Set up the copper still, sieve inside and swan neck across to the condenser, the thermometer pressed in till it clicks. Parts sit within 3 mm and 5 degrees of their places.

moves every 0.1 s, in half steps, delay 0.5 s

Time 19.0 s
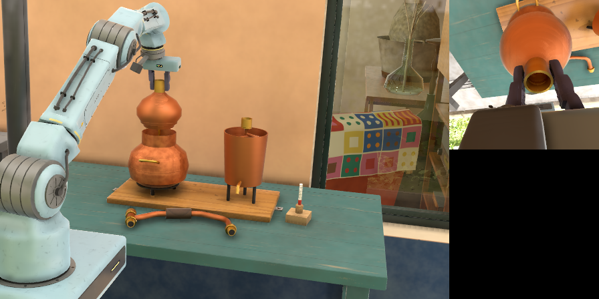C516 R454590713504598521598501480032e438546621

hold
R499500501500500500512
hold
hold
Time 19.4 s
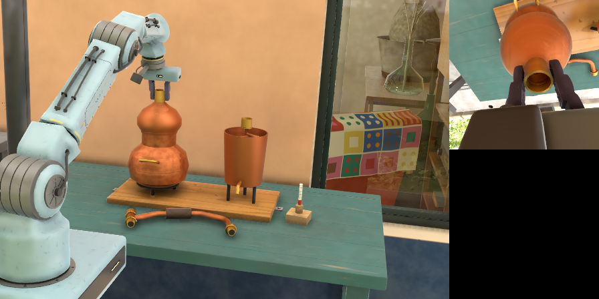C516 R454596713504598521598500480032e439546621

hold
hold
hold
R494482489
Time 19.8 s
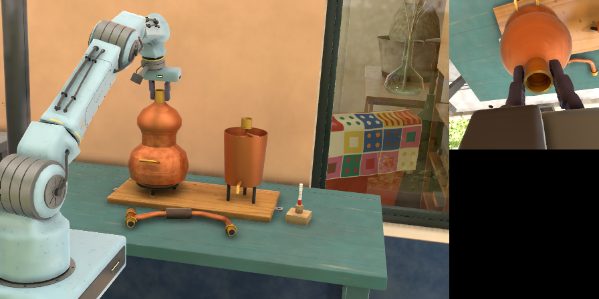C516 R454595713504598521598501480034e439546621

R489464476500502500500
R503462456500510500500
R523480442500520500500
R537510436500528500500
R540538439499534501500
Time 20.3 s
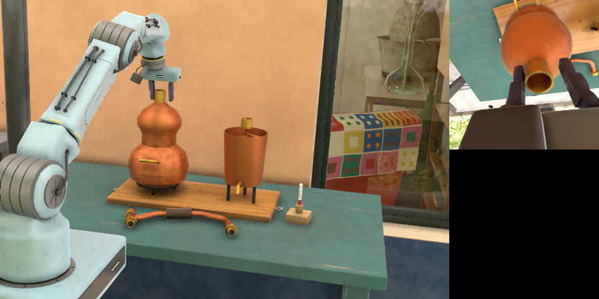C516 R453594712504598521598501480044e439545620

R538558450499536501500
R536566455500536500500
R531570458500534500500
R530574462499534499500
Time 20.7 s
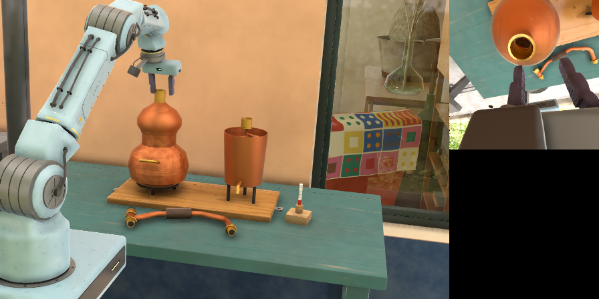C516 R457590700507598520594500466044e439534610

R527576465499536499500
R526576466500536500500
R524578465500534500500
R523578469500534500500
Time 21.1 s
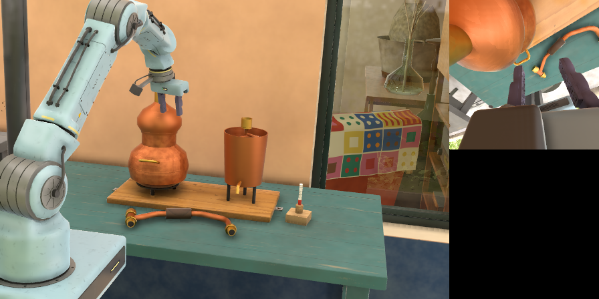C516 R465605690511598518581501442044e441531605

R520578472500534500500
R520582472500536500500
R520586472499536501500
R517584475499534501500
